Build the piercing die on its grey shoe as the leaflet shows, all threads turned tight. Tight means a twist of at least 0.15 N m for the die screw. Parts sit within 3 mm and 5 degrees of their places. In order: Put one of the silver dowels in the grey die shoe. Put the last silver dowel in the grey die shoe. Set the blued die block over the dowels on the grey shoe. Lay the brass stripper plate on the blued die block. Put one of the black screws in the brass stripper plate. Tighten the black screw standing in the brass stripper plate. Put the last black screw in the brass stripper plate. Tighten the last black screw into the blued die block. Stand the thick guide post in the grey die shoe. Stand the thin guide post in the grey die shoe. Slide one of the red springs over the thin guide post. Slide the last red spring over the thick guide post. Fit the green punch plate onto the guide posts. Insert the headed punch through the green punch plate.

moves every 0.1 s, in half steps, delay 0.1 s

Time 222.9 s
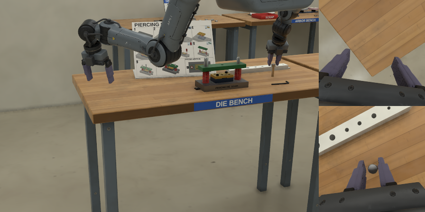C519 R643628775497591542600500505023e679511706 L440618667512597522589499455094e504575604

hold
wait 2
R499480498
R494460496500498500500
R477446487500490500500
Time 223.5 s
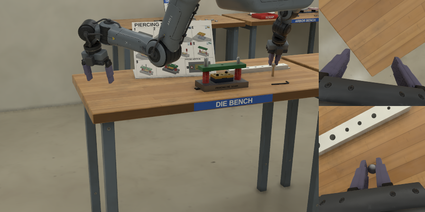C519 R643627775497591542600500505021e680510705 L440618667512597522589499455094e504575604

R456438477500484500500
R440434468500480500500
R432438462500476500500
R424444458500476500500
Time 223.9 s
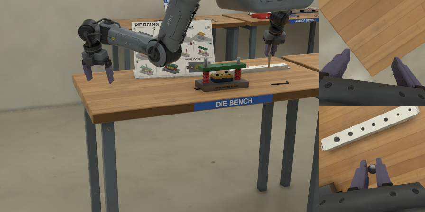C519 R634613770493590542599500516021e686506701 L440618667512597522589499455094e504575604

R422448457500476500500
R421450455498476501500
R421454455498474501500
R419458456500474500500e481486519
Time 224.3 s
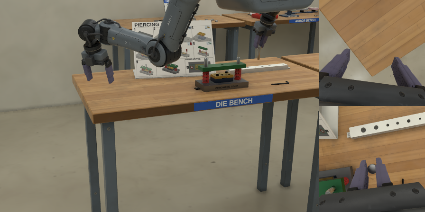C519 R618601760485591540594500534021e687505700 L440618667512597522589499455094e504575604

R418460452500476500500
R416462452500476500500
R416468451498476501500
R414472451498476501500
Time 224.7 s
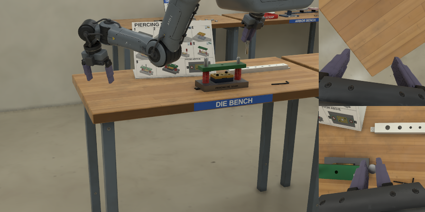C519 R600592750478590537586500551021e682502705 L440618667512597522589499455094e504575604

R413478449500476500500
R412492447500476500500e439490538
R417506450500476500500e436492536
R434528461500480500500e444506528
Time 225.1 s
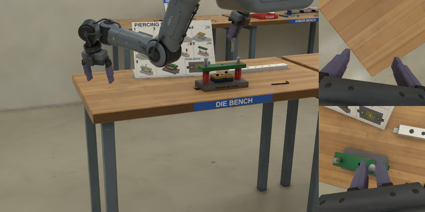C519 R581588738472591532575500566021e670500712 L440618667512597522589499455094e504575604

R457548474500486500500e460520520
R481550487500492500500e478522510
R494536496e489514504
R500518500
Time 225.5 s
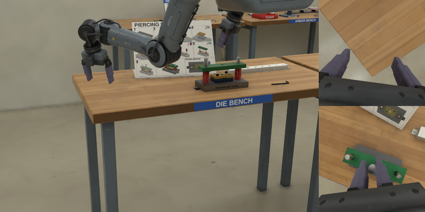C519 R570597732469591528567500574021e661503717 L440618667512597521589499455094e504575604

hold
R503500501
hold
R500502500
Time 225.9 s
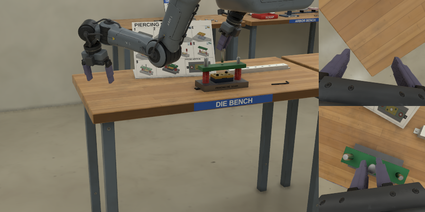C519 R570599732469591528567500574021e660504717 L440618667512597522589499455094e504575604

R499506498498500501500
R501512497
R502512499497500499500
R500512500
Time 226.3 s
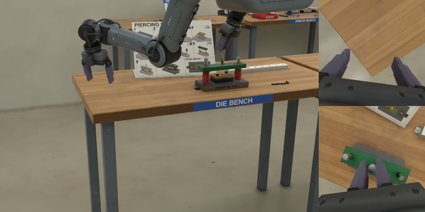C519 R570600732468591527567501574021e660505717 L440618667512597522589499455094e504575604

R500510500
R501510497
R501508497
hold
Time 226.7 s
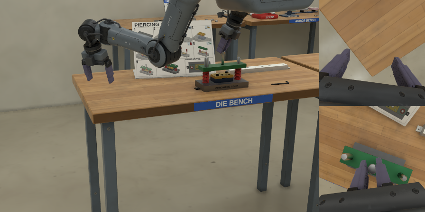C519 R570602732469591527567501575021e659505717 L440618667512597522589499455094e504575604

hold
R503516497
R503528497
R505540496497500499500
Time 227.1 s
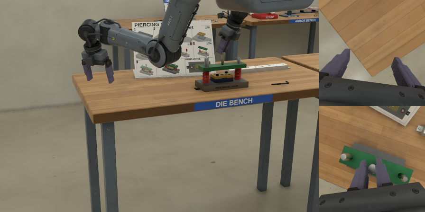C519 R570604732469591527567501574021e659506717 L440618667512597522589499455094e504575604

R504550494
R504556494
R506554494
R506546492
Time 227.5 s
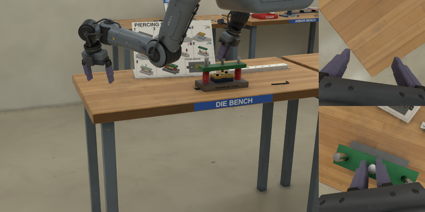C519 R570611732468591527567501574021e658509718 L440618667512597522589499455094e504575604

R506538492
R506532492
R504528492
R502518495
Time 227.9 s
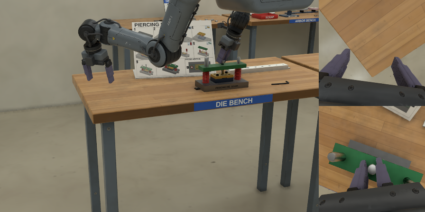C519 R570614732468591527567501574021e657511718 L440618667512597522589499455094e504575604

R501512497e491498503
R501510497
R501510497500500500500
hold
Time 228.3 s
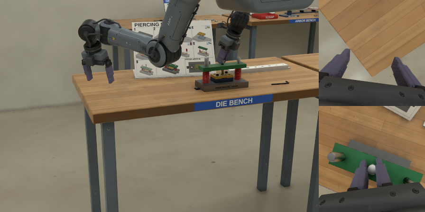C519 R570614732469591527567501574021e656511718 L440618667512597522589499455094e504575604

hold
R498500501
R498494501498500501500
R500500500
R501506497498500501500
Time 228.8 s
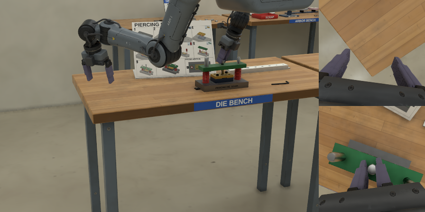C519 R570614732469591526567501574021e657511718 L440618666512597521589499455094e504575604

R502512495
R502514495496500501500
R502516495494500502500
R502516495492500501500
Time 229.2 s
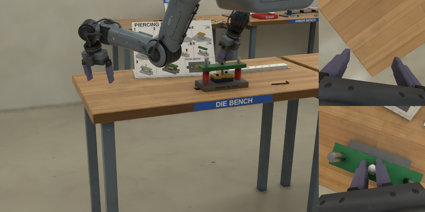C519 R570614732468591526567502574021e657511718 L440618667512597522589499455094e504575604

R502516495492500496500
R502516495496500493500
R502516495501500491500
R502516493504500494500
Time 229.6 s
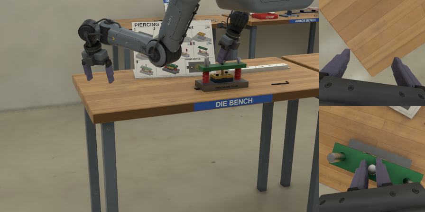C519 R570615732470592523567503574021e656511718 L440618667512597522589499455094e504575604

R502516493508500497500
R502514493507500502500
R504514494504500505500
R504514494501500508500
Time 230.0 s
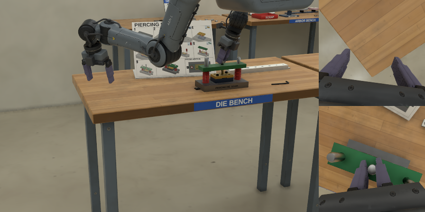C519 R570615732471591528567498574021e655511718 L440618667512597522589499455094e504575604

R504514494496500508500
R504514494491500505500
R505516496490500501500
R504516494489500498500
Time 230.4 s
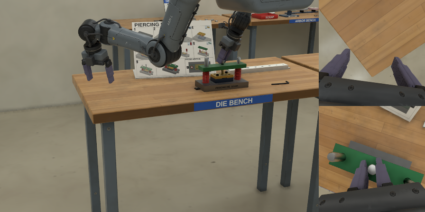C519 R570615732466590528567503574021e659511717 L440618667512597522589499455094e504575604

R502516493490498495500
R502516493493498492500
R502516493500500494500
R502514493504500499500
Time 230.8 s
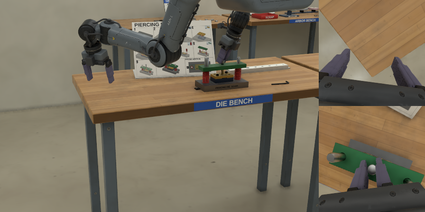C519 R570615732468592523567504574021e657511718 L440618667512597522589499455094e504575604

R502514495504500501500
hold
R501508497
R499504498
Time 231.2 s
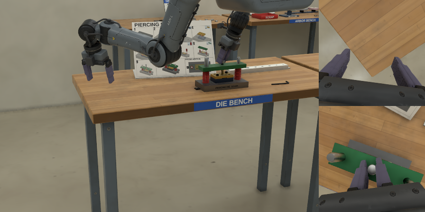C519 R570615732469591526567502574021e657511718 L440618667512597522589499455094e504575604

hold
R499504498501500502500
hold
hold
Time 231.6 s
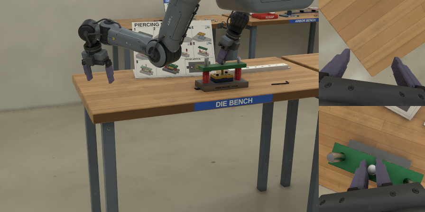C519 R570615732469591526567502574021e657511718 L440618667512597522589499455094e504575604

R498498501
R497494503501500502500
R498496501501500504500
R499500498502500506500
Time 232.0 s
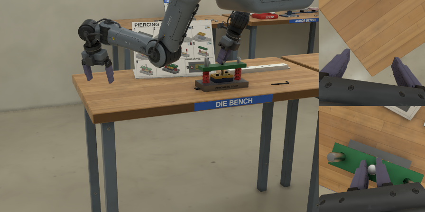C519 R570615732468591527567502574021e657511718 L440618666512597521589499455094e504575604

R501508497
R502512495
R502516495e496502501
R504516494496500501500
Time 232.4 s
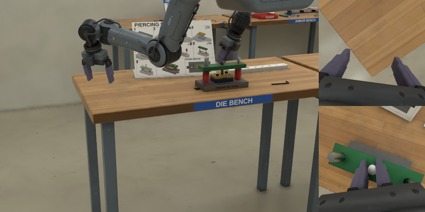C519 R570615732466590528567502574021e659512717 L440618667512597522589499455094e504575604

R504518494492500503500
R504518494490500501500
R502518495490500495500
R502518493492500490500
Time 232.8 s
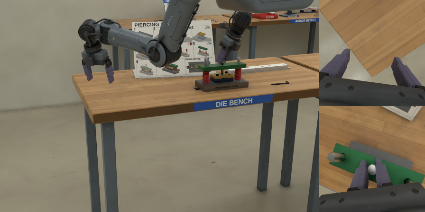C519 R570615732465590525567506574021e659511717 L440618667512597522589499455094e504575604

R502518493499500490500
R504516492503500490500
R503516490506500492500
R503516490507500496500
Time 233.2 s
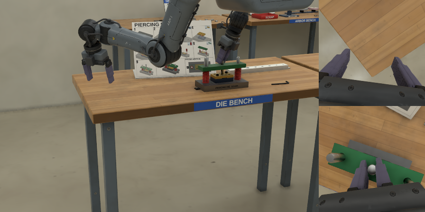C519 R570615732470592525567502574021e655511718 L440618667512597522589499455094e504575604

R506516492508498499500
R506516492507498502500
R506516492506498504500
R506516494503500508500
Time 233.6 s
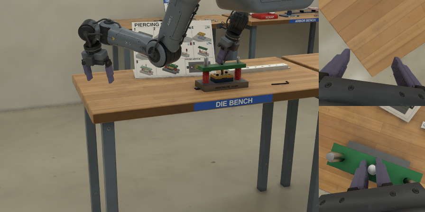C519 R570615732470590531567497574021e655511718 L440618667512597522589499455094e504575604

R508516493499500509500
R508516493496498508500
R508516493491498505500
R506516494489500504500
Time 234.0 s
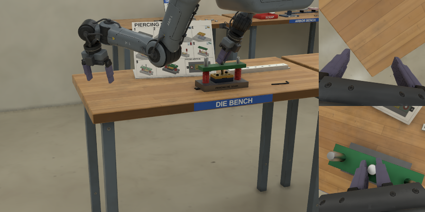C519 R570615732463587532567501574021e660512716 L440618667512597522589499455094e504575604

R506516494487500500500
R506516494486500496500
R504516494487500494500
R504516494490500491500
